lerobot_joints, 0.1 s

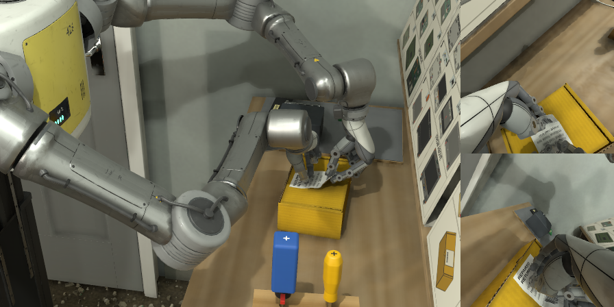R joints 56 5 -67 86 46 -51 -10, 563 268 90, 25 10 -96, -3 100 9, 7, tips 17 38 133, 25 62 134, 6 62 134, -11 44 69. L joints 65 55 -76 97 76 -74 52, 627 259 105, -54 3 -84, -84 8 54, 0, tips 17 -42 134, 27 -56 136, 6 -56 134, -11 -47 60. Torso joints 825. Base. Camera 613 -914 880, -16 83 -53, 98 18 -1
{"right_j1.pos": 55.8, "right_j2.pos": 5.2, "right_j3.pos": -67.0, "right_j4.pos": 86.5, "right_j5.pos": 45.5, "right_j6.pos": -51.5, "right_j7.pos": -10.0, "right_grip.pos": 7, "right_thumb_x.pos": 16.7, "right_thumb_y.pos": 38.5, "right_thumb_z.pos": 132.9, "right_index_x.pos": 24.8, "right_index_y.pos": 61.8, "right_index_z.pos": 134.3, "right_middle_x.pos": 6.4, "right_middle_y.pos": 61.9, "right_middle_z.pos": 134.1, "right_ring_x.pos": -10.6, "right_ring_y.pos": 43.7, "right_ring_z.pos": 68.5, "left_j1.pos": 64.8, "left_j2.pos": 54.9, "left_j3.pos": -75.5, "left_j4.pos": 97.5, "left_j5.pos": 76.4, "left_j6.pos": -73.6, "left_j7.pos": 52.1, "left_grip.pos": 0, "left_thumb_x.pos": 17.1, "left_thumb_y.pos": -41.6, "left_thumb_z.pos": 134.3, "left_index_x.pos": 27.1, "left_index_y.pos": -55.8, "left_index_z.pos": 136.0, "left_middle_x.pos": 6.3, "left_middle_y.pos": -55.9, "left_middle_z.pos": 134.3, "left_ring_x.pos": -11.1, "left_ring_y.pos": -47.1, "left_ring_z.pos": 60.0, "t1.pos": 825.3, "forward.pos": 0.0, "left.pos": 0.0, "turn_left.pos": 0.0}

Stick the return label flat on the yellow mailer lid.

{"right_j1.pos": 55.1, "right_j2.pos": 4.9, "right_j3.pos": -67.4, "right_j4.pos": 85.2, "right_j5.pos": 45.8, "right_j6.pos": -50.1, "right_j7.pos": -10.8, "right_grip.pos": 0, "right_thumb_x.pos": 16.7, "right_thumb_y.pos": 44.5, "right_thumb_z.pos": 131.9, "right_index_x.pos": 25.0, "right_index_y.pos": 59.9, "right_index_z.pos": 133.6, "right_middle_x.pos": 6.3, "right_middle_y.pos": 60.9, "right_middle_z.pos": 134.1, "right_ring_x.pos": -10.6, "right_ring_y.pos": 43.7, "right_ring_z.pos": 65.5, "left_j1.pos": 61.3, "left_j2.pos": 58.7, "left_j3.pos": -74.1, "left_j4.pos": 103.4, "left_j5.pos": 69.9, "left_j6.pos": -67.3, "left_j7.pos": 55.8, "left_grip.pos": 1, "left_thumb_x.pos": 17.1, "left_thumb_y.pos": -39.6, "left_thumb_z.pos": 133.3, "left_index_x.pos": 27.1, "left_index_y.pos": -58.8, "left_index_z.pos": 136.0, "left_middle_x.pos": 5.3, "left_middle_y.pos": -59.9, "left_middle_z.pos": 134.3, "left_ring_x.pos": -11.1, "left_ring_y.pos": -47.1, "left_ring_z.pos": 60.0, "t1.pos": 824.5, "forward.pos": 0.0, "left.pos": 0.0, "turn_left.pos": 0.0}
